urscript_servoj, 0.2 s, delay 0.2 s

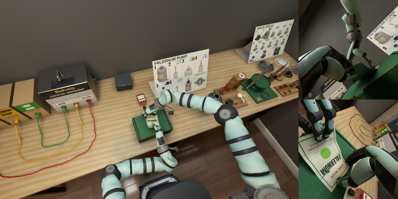R joints 102 30 -113 60 -34 50 98, 568 -7 977, 0 0 -100, 8 100 0, 41, tips 12 13 104, 18 66 105, 3 66 105. L joints 62 21 -87 108 10 -134 147, 480 -9 1004, 86 4 -50, -50 -6 -86, 0, tips 9 -36 102, 17 -40 103, 4 -45 104. Torso joints 290. Base. Camera 233 150 1797, 47 -20 -86, -32 -95 5
servoj([1.7788, 0.5214, -1.9702, 1.0503, -0.5871, 0.8697, 1.7100]) # right
rq_move(126) # right
set_thumb([0.012, 0.013, 0.104]) # right
set_index([0.018, 0.066, 0.105]) # right
set_middle([0.003, 0.066, 0.105]) # right
servoj([1.0836, 0.3749, -1.5144, 1.8825, 0.1782, -2.3341, 2.5620]) # left
rq_move(255) # left
set_thumb([0.009, -0.036, 0.102]) # left
set_index([0.017, -0.040, 0.103]) # left
set_middle([0.004, -0.045, 0.104]) # left
set_torso([0.290])
set_base([0.000, 0.000, 0.0000])

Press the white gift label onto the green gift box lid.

servoj([1.8244, 0.5949, -1.9900, 1.2404, -0.5801, 0.7559, 1.7948]) # right
rq_move(129) # right
set_thumb([0.013, 0.014, 0.105]) # right
set_middle([0.004, 0.065, 0.106]) # right
servoj([1.0455, 0.3665, -1.5093, 1.8643, 0.1192, -2.3022, 2.5379]) # left
set_thumb([0.024, -0.062, 0.086]) # left
set_index([0.016, -0.023, 0.092]) # left
set_middle([0.004, -0.031, 0.095]) # left
